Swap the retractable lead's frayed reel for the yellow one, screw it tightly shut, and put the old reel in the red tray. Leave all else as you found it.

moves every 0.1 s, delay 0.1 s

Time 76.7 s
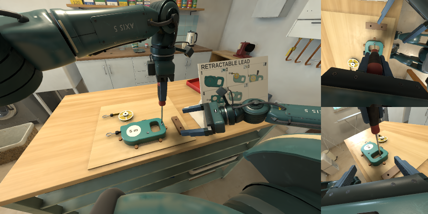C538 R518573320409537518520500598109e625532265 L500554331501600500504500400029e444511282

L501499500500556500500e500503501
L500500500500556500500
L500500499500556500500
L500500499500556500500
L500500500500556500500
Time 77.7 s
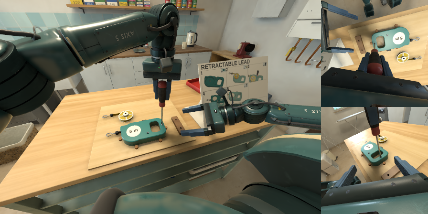C538 R518573320409537518520500598109e625532265 L500555331500600500401500516029e443516285

hold
hold
L500504500500476500500
L500504501500452500500
L500504501499443500500
L500504501499442500500
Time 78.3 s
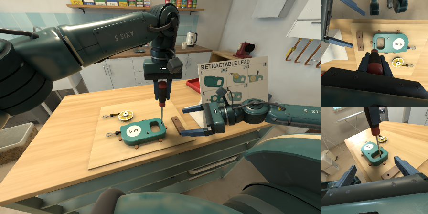C538 R518574320409537518520500598109e625532266 L500555331500600501401500483029e443515285

L500504500500442500500e500493497
L500504500500441500500e500492497
L500504500500441500500
L500504500499442500500
L500504500499443500500
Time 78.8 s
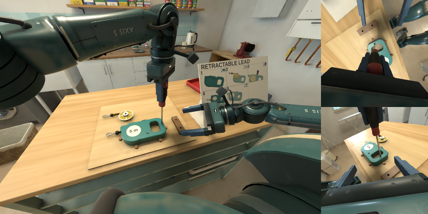C538 R518573320409537518520500598109e625532265 L500555331500600501468501405029e443512283

L501504500499442500500
L501504500499442500500
L501504500499442500500
L500504500499442500500
L500504499500442500500e502491496
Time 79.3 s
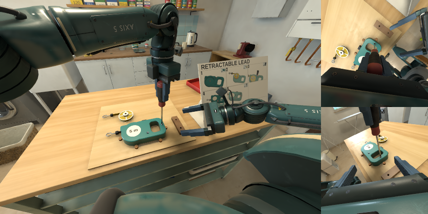C538 R518573320409537518520500598109e625532265 L499555331500600500568500427029e444508282

L501504499500442500500e503490495
L501504500499442500500e504492495
L501505500499442500500
L501504500500442500500
L501504499500442500500
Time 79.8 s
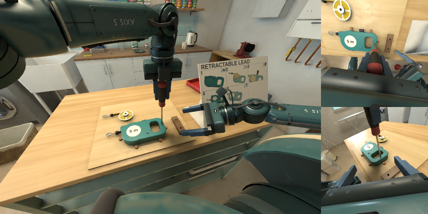C538 R518573320409537518520500598109e625532265 L499555331500600500597500525029e446504279

L501505500500442500500
L501505500499442500500
L501504500499447500500
L501500500500470500500
L501495500500498500500
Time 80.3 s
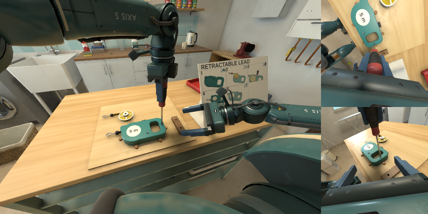C538 R518573320409537518520500598109e625532265 L499555331500600500522500597029e448499276

L500495500500525500500
L500497500500545499500
L500499500500554499500
L500500501500556500500
L500500500501556500500
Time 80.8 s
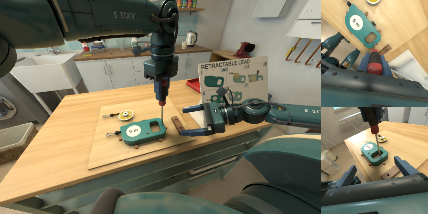C538 R518573320409537518520500598109e625532265 L500553331501600500578500563029e446503278

L500500500501556500500e497505503
L500500500500556500500
L500500500500556500500
L500500500500556500500
L500500500500556500500
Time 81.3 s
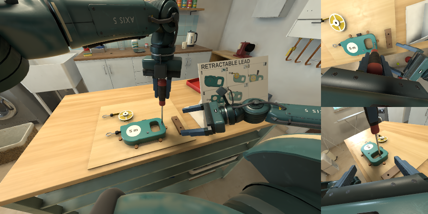C538 R518573320409537518520500598109e625532265 L499553331500600500596500473029e445505280

L501500500500556500500
L501500500500556500500
L500500500500556500500
L500500500500556499500
L500499500500556500500
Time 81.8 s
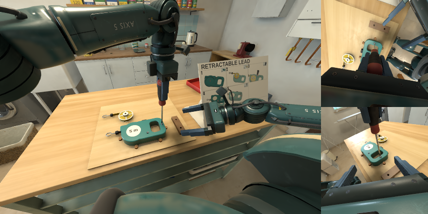C538 R518573320409537518520500598109e625532265 L500553331500600500524500403029e444510282

L500500500500556500500
L501500500500556500500e499503501
L500500500500556500500
L500500500500556500500
L500500500500556500500
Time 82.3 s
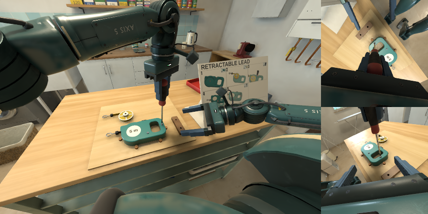C538 R518574320409537518520500598109e625532265 L500554331500600500428500431029e443513283

L500500500500556500500
L500501499500552500500
L500505499500533500500
L500508500
L500506500
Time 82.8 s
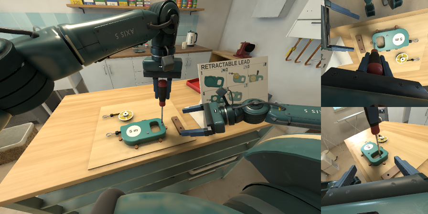C538 R518574320409537518520500598109e625532265 L500555331500600500401500515029e443516284

L500504500500500500500
hold
hold
L500504500500476500500
L500504500499452500500
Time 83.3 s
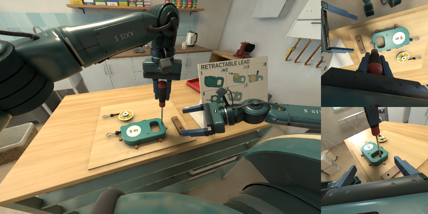C538 R518574320409537518520500598109e625532265 L500555331500600501400500503029e442516285

L500504501499443500500
L500504500499442500500
L500504500499442500500
L500504500499442500500e501493497
L500504500499442500500
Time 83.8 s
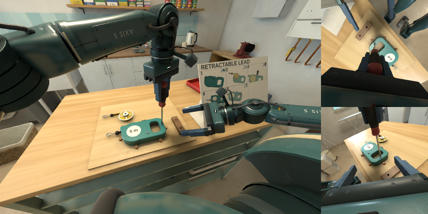C538 R518574320409537518520500598109e625532265 L500555331501600501440501420029e443514284

L500504500499442500500
L500504500499442500500
L501504500499442500500
L501504499499442500500
L501504499499442500500
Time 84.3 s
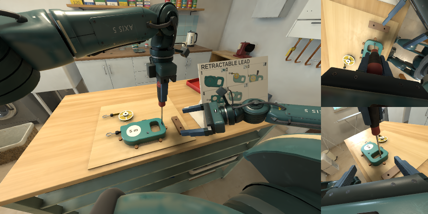C538 R518573320409537518520500598109e625532265 L499555331500600501541500409029e443510282

L500504499499442500500
L501504500499442500500
L501504500499442500500e504491495
L501504499499442500500
L501504499499442500500
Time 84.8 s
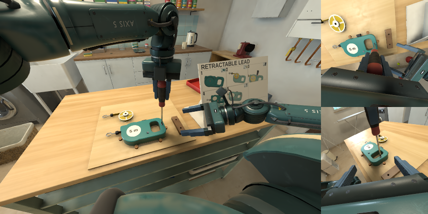C538 R518573320409537518520500598109e625532265 L499555331500600501600500493029e445506280

L501504499499442500500
L501505499499442500500
L501505499500442500500
L501505500499443500500
L501504500499447500500
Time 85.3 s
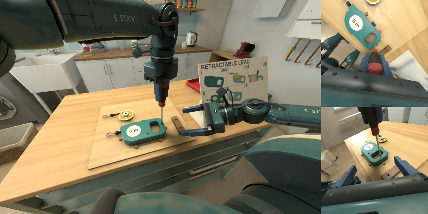C538 R518573320409537518520500598109e625532265 L499555331500600501554499584029e447501278

L501500500500470500500
L501495500500498500500
L500495500500525500500
L500497500500545500500
L500499500500554500500
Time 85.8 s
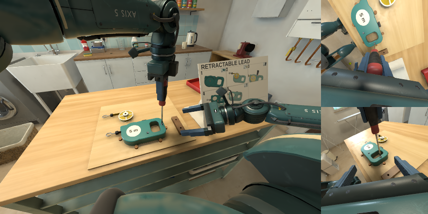C538 R518573320409537518520500598109e625532265 L499553331500600500545500589029e448500276

L500500500500556499500
L500500500500556500500e496506503
L500500500500556500500
L501500500500556500500
L500500501500556500500
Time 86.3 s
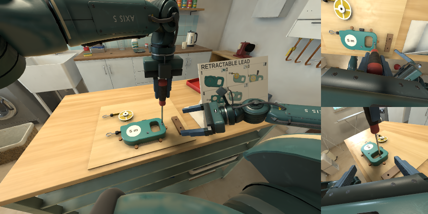C538 R518573320409537518520500598109e625532265 L500553331500600500600500505029e446504279

L500500501501556500500
L500500500501556500500
L500500500500556500500
L500500500500556500500
L500500500500555500500
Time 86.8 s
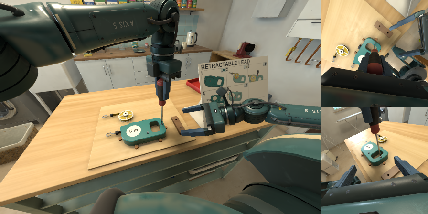C538 R518573320409537518520500598109e625532265 L500553331500600500553500415029e444508281

L500500500500556500500
L500500500500556500500
L500500500500556500500
L500500500500556500500
L500500499500556500500e500502501
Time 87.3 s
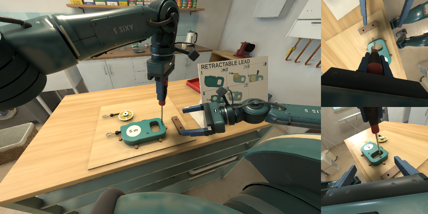C538 R518573320409537518520500598109e625532265 L500553331500600500453501412029e443512283

L500500499500556500500
L500499500500556500500
L500500500500556500500
L500501500500552500500
L500505500500533500500
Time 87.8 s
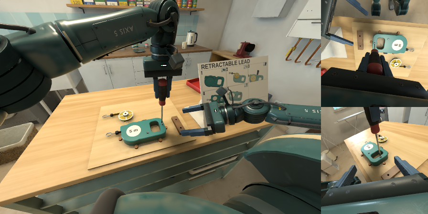C538 R518573320409537518520500598109e625532265 L500553331500600500400500497029e443514284

L500508500
L500506500500502500500
hold
hold
L500504500500476500500
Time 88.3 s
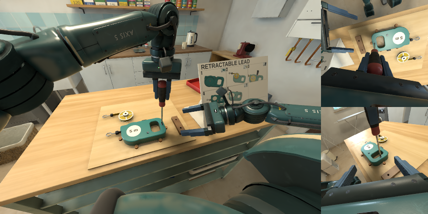C538 R518573320409537518520500598109e625532265 L500555331500600500401500517029e443516285

L501504501500452500500
L501504501499443500500
L500504501499442500500
L500504500500442500500
L500504500500442500500
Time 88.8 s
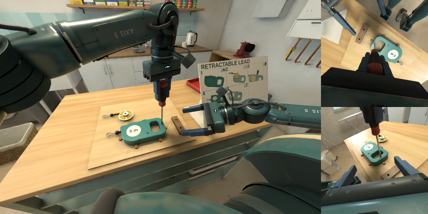C538 R518573320409537518520500598109e625532265 L500555331501600500424501435029e443514284

L500504500499442500500
L500504501499442500500e501493497
L500504500499442500500
L501504500500442501500
L501504500499442500500
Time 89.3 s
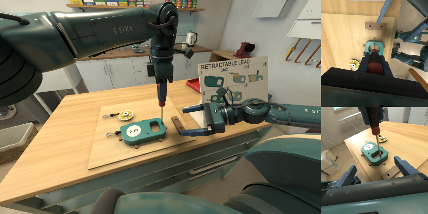C538 R518573320409537518520500598109e625532265 L500555331500600501531501405029e443510282

L500504500499442500500
L500504500500442500500
L501504499500442500500
L501504500499442500500
L501504500499442500500e504491495
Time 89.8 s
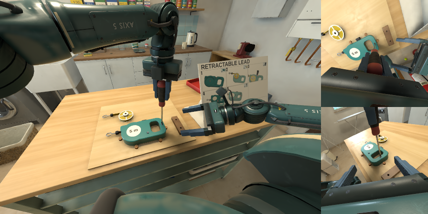C538 R518573320409537518520500598109e625532265 L499555331500600501598500482029e445506281

L501504500500442500500
L501504499500442500500
L501504500500442500500
L501505500499442500500
L501505500500442500500
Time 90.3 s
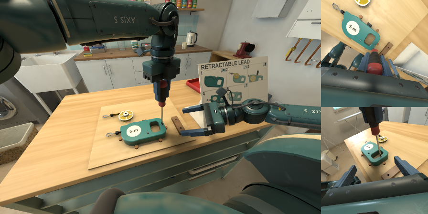C538 R518573320409537518520500598109e625532265 L499555331500600500571500570029e446502278

L501504500500447500500
L501500500500470500500
L501495500500497500500
L500495500500525500500
L500497500500546499500
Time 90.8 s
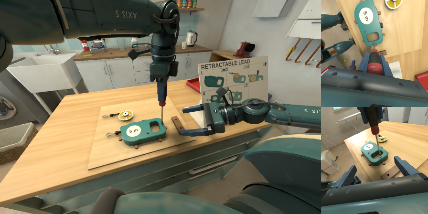C538 R518573320409537518520500598109e625532265 L500553331500600500529500596029e448500276

L500499501500554499500
L500500501500556500500
L500500500500556500500
L500500500501556500500
L500500500501556500500e498505503
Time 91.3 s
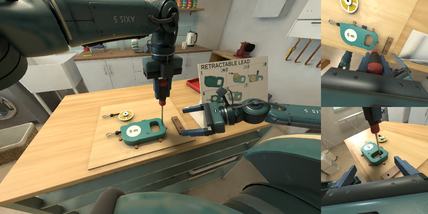C538 R518573320409537518520500598109e625532265 L500553331500600500597500526029e446504279

L500500500500556500500
L500500500500556500500
L500500500500556500500
L500500500500556500500
L500500500500556500500
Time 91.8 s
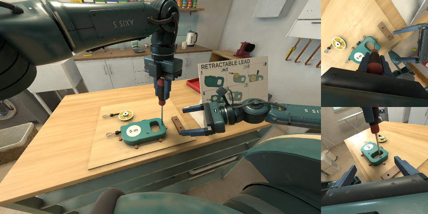C538 R518573320409537518520500598109e625532265 L500553331500600500562500422029e444509281

L500500500500556500500
L500500500500556500500
L501500500500556500500
L501500500500556499500
L500500500500557500500
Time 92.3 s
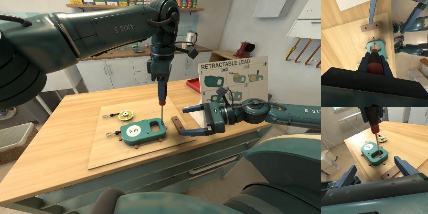C538 R518573320409537518520500598109e625532265 L500553331500600500463500407029e444512283

L499500500500556500500
L500499500500556500500
L500499500500556500500
L500500499500556500500e499501500
L500501500501552500500
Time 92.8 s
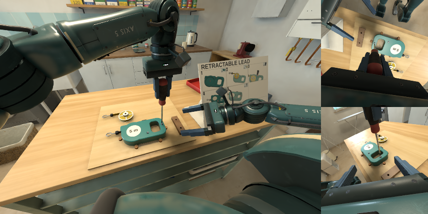C538 R518573320409537518520500598109e625532265 L500553331500600500403500477029e444515284

L500505500501532500500
L500508500500512500500
L500506500
hold
hold
L500504501500476500500
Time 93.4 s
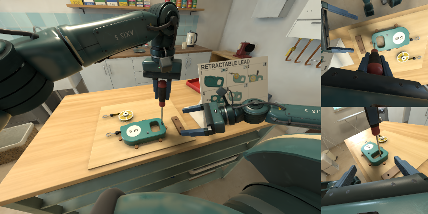C538 R518573320409537518520500598109e625532265 L500555331500600501401500517029e443516285

L500504501500453500500
L500504501500445500500
L500504501499444500500
L500504501499444500500
L500504500500444500500
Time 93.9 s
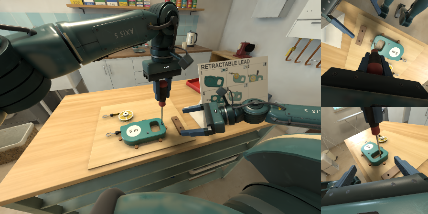C538 R518573320409537518520500598109e625532265 L500555331501600500422500437029e443514284

L500504500500443500500
L500504500500443500500
L501504500499443500500
L501504500499444500500
L501504500499444500500e502492496
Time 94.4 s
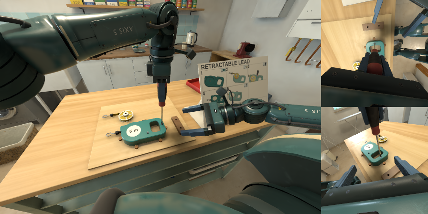C538 R518573320409537518520500598109e625532265 L499555331500600501506501400029e443512283

L500504500500444500500
L501504500500444500500
L501504500499443500500
L501504500499444500500
L501504500500444500500
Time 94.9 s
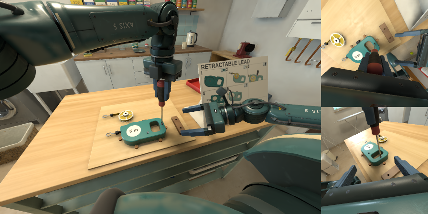C538 R518573320409537518520500598109e625532265 L499554331500600500589500454029e444507281

L501504499500444500500
L501504500500443500500
L501505500500443500500
L501505500500444500500
L501505500500444500500
